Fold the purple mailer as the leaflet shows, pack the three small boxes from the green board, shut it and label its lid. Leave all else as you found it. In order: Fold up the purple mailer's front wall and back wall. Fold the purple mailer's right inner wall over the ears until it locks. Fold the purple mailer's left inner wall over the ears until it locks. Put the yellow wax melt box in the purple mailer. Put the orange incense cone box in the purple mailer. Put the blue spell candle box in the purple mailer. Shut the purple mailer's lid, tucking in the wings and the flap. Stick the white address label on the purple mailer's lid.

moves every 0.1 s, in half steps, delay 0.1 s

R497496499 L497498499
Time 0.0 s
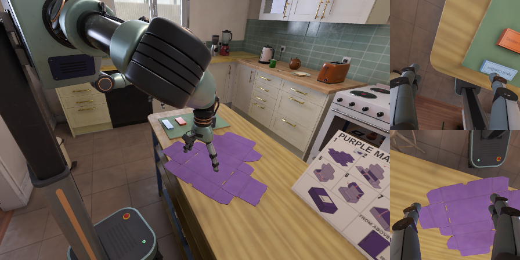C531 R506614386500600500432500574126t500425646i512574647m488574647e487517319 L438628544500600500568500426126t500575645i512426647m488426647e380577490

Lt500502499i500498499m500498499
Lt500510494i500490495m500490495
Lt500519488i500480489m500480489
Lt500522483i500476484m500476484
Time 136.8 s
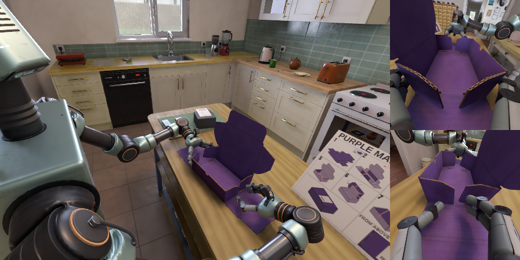C531 R549645371450541577578482560042t500470645i512529646m488530647e506630291 L514645422552525418416494445126t500586639i512408635m488411638e422630420

R524498517 L524496517 B484500499
R523500516 L523496516 B485500499
R521496517 L520496515 B486500499
R518498514 L519498513 B488501500
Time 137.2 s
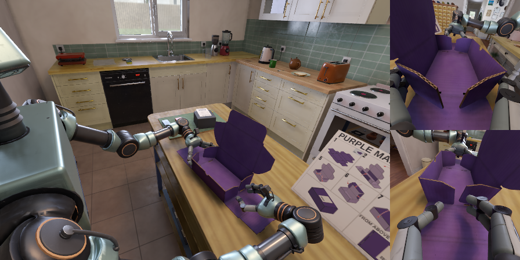C531 R548645370450541577578482560042t500470645i512529646m488530647e505624292 L514645422551525418416494446126t500586640i512408635m488412638e423624419

R515498513 L517498512 B489501500
R511498510 L511498510 B491500500
R508496507 L508498507 B493500500
R505498502 B495500500
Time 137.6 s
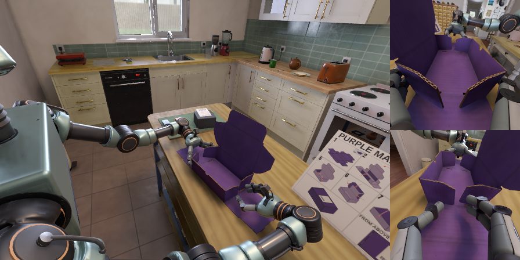C531 R548645371450541577578482560042t500470645i512529646m488530647e504620294 L514645423551525418416494445126t500586640i512408635m488412638e424616419

hold
R498498501 L497498499500498500500
hold
hold
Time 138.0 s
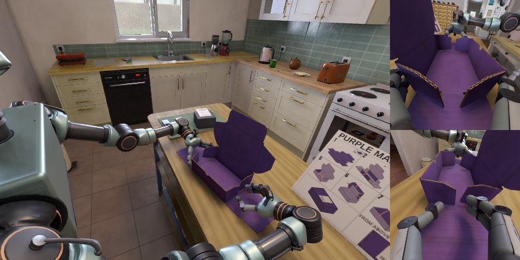C531 R548645371451541577578482560042t500470645i512529646m488530647e504618294 L514645422552526419417494445126t500586640i512408635m488412638e424615419

hold
R496496495497502504500t500499500i500501500
R493492481485512520500t500490500i500510500m500509500
R493486466470522539500t500488500i500512500m500511500
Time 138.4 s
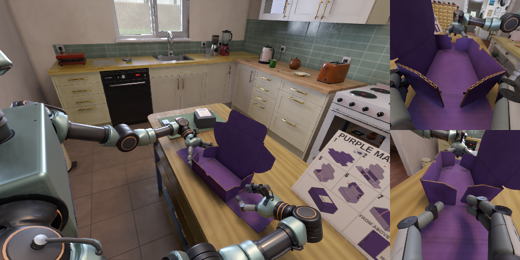C531 R548645370451541577579485559043t500469645i512530646m488530647e504618294 L514645422552525419417494445126t500586640i512408635m488412638e424615419

R493484457461528549500
R494484454461530549500m500505500
R495484458461530549500
R501486460461530549500
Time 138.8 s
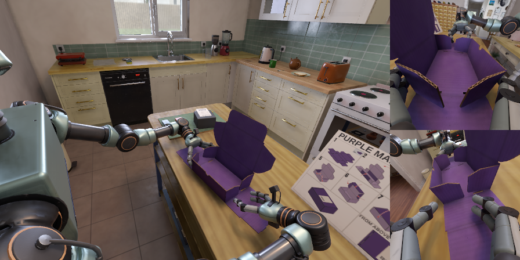C531 R547643362452545575587527540065t500458645i512540646m488540647e502622287 L514645422552526419417494445126t500586640i512408635m488412638e424615419

R509488463461532548500
R516490464460534546500
R524490466459534544500
R531490467459536544500
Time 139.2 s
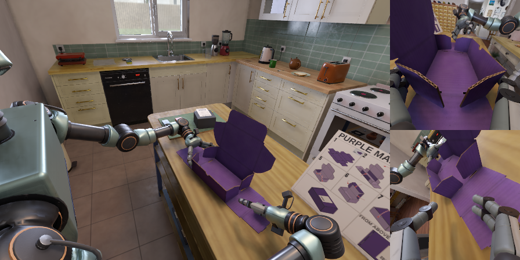C531 R550641354453550573577563507065t500458645i512541646m488540647e504622282 L514645422552526419417494445126t500586640i512408635m488412638e424615419

R537492471458538542500
R543494469455538541500
R544494470457536540500
R541494474460534537500
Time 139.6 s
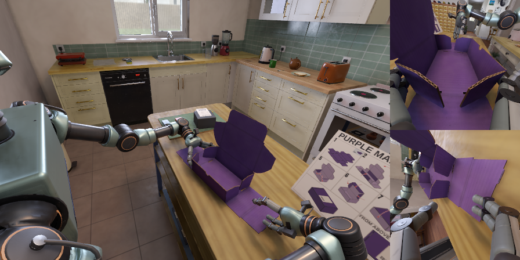C531 R559640348455558568552579467065t500458645i512541646m488540647e508615283 L514645422552526419417494445126t500586640i512408635m488412638e424615419

R524494484475522523500
R505496496490508507500
hold
hold
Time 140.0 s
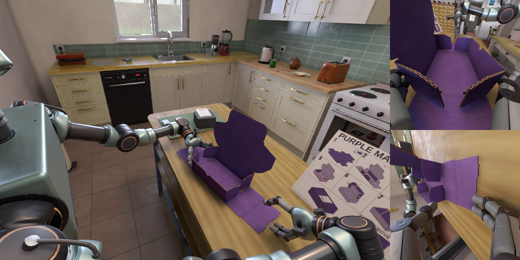C531 R564640345455562565535579449065t500458645i512541646m488540647e513607285 L514645422552526419417494445126t500586640i512408635m488412638e424615419

Lt500500501i500506506m500506506
Li500508507m500508507
Lt500499501i500507506
Li500506504
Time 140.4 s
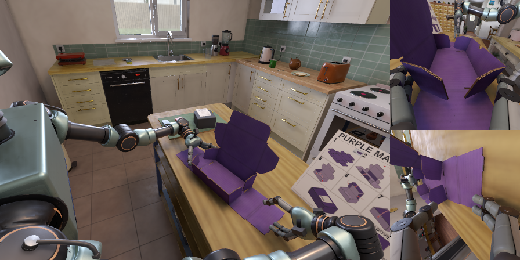C531 R564640345456562565535579449065t500458645i512541646m488540647e513607285 L514645422552526419417494445126t500587640i512412640m488416643e424615419

hold
hold
Li500502501m500501500
Li500501501
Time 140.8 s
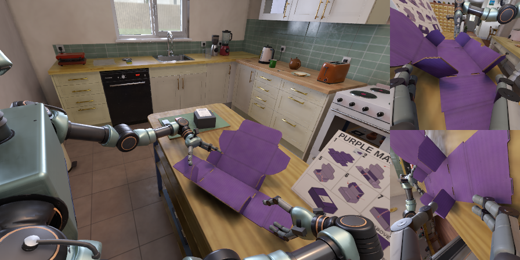C531 R564640345456562565535579449065t500458645i512541646m488540647e513607285 L514645422552526419417494445126t500585641i512417642m488421645e424615419

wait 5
L496496497
hold
R496496497
hold
hold
hold
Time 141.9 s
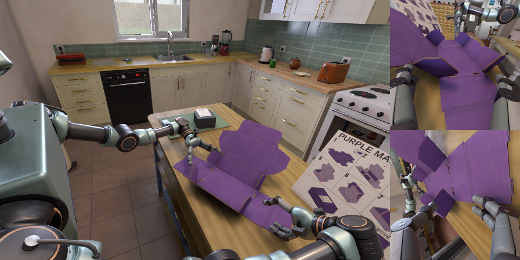C531 R564639345456562565535579449065t500458645i512541646m488540647e513607285 L514645422552526419417494445126t500585641i512417643m488420645e424615419

R483480524508480485500t500509500i500492500m500492500 L488494508t500500499i500500498m500495496
R469462546518458469500t500512500i500488500m500488500 L482490518t500509492i500490490m500487489
R460452559521450461500t500512500i500488500m500488500 L479490526t500517485i500478482m500478484
R460452559523450460500t500512500i500488500m500488500 L479490526i500477482
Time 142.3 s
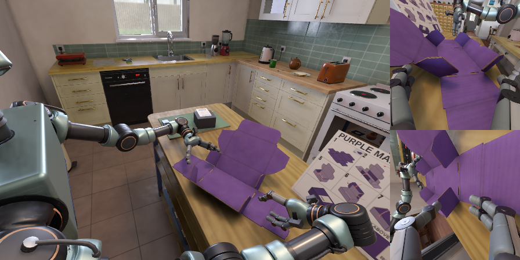C531 R560635351452563561554576464049t500467646i512533646m488532647e512607288 L512644425552526419417494445126t500590636i512413638m488413639e423615420

R460458555527454458500t500504499i500498499m500497499 L479494521i500488492m500489493
R461462552529456459500t500515496i500489498m500489497 L480496518501500497500i500493496
R462474551529456459500t500504500i500496500m500495500 L479496517
R463484553528456460500i500497501m500497501 L477498517502498499500
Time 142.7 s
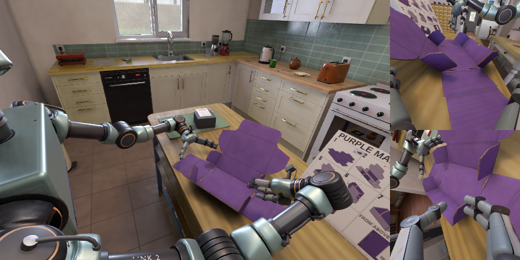C531 R552627363452566558581558501026t500480644i512523645m488522645e510608296 L509643430552525419417495445126t500602626i512397628m488398629e421614423

R462502551524454462500t500505499i500496499m500496499 L477504517501498497500i500501500
R464518550519452460500t500518493i500486496m500487496 L476508516501498497500
R466530549514448460500t500498501i500500501m500501501 L477510513503498496500
R468536549512446461500i500504502m500505502 L477512511503498496500
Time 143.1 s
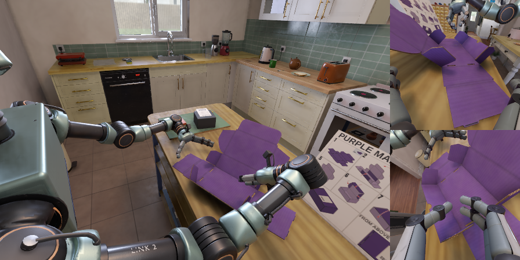C531 R545629373453571552588531537008t500490641i512514644m488514644e506609304 L505645434554525420418496444126t500602626i512399630m488398629e418615424

R465540548510446460500 L477512511502498495500
R465542548512448459500t500495501 L475514512502498495500
R463546548513448458500 L474514510502496495500
R468548544515452462500 L477512509
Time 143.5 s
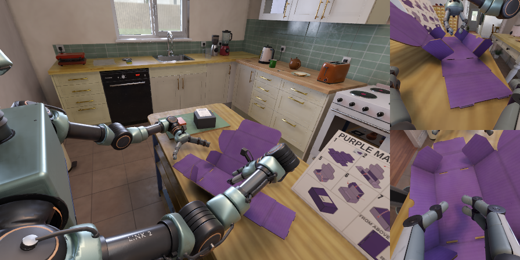C531 R538638384457581540571503570025t500478645i512520647m488521646e500609315 L500648437556525421418500442126t500602626i512400630m488398629e415618425

R475554532513466472500 L483508506501498497500
R485558516507478483500 L490504502
R495552503504492494500
R497542499 L498498496
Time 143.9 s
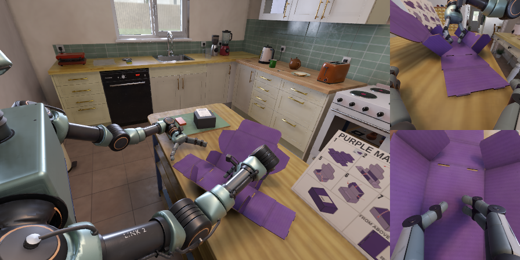C531 R534650390462585537552486584026t500478645i512521647m488521647e494613319 L497650438558524422419502441126t500602626i512400630m488398629e412620426

R498524496502500499500
hold
Rt500497502
Rt500496502m500498500
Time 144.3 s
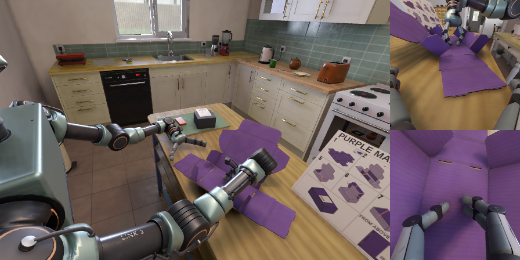C531 R534651390463585538552484584024t500481644i512521647m488523646e494614319 L497650438558524422419502441126t500602626i512400630m488398629e412619426

Rt500495503
Rm500497500
Rt500494503 L504500498
L506500499
Rt500493503m500497500
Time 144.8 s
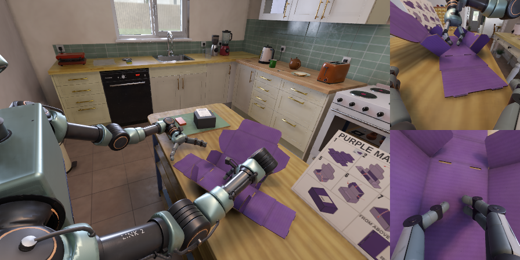C531 R534651390463585538552485584024t500480644i512521647m488522647e494613319 L497650438558524422419502441126t500602626i512400630m488398629e412619426

hold
Rt500492503m500496500 L502500499
hold
R495524498498502501500
R484524508498506501500t500491503
R470524521498510501500
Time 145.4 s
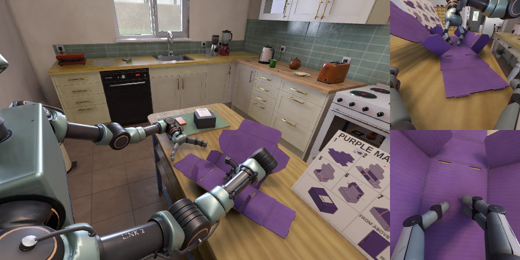C531 R534651390463585538552485584025t500480645i512521647m488521647e494613319 L498650438558524422419502441126t500602626i512400630m488398629e413618426

R460524528499514503500
R456524530499514503500t500491504
R456524530500514500500t500491504m500497499
R459524531498512501500
